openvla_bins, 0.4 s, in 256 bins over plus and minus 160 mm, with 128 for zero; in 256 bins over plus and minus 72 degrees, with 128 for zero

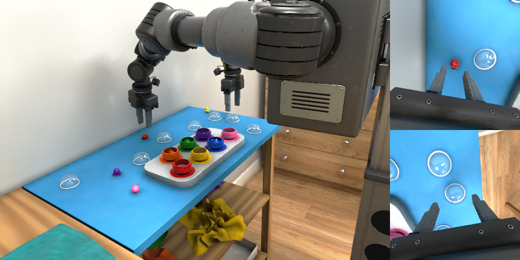R 157 -102 1280, 5 92 39, 57 -35 75, 70. L -188 -28 1147, -2 86 52, 75 36 -56, 35. Base. Camera 475, -6 -92 -39

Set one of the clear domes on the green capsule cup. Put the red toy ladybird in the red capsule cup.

128 132 130 127 128 127 162 127 133 131 128 127 127 82 128 128 128
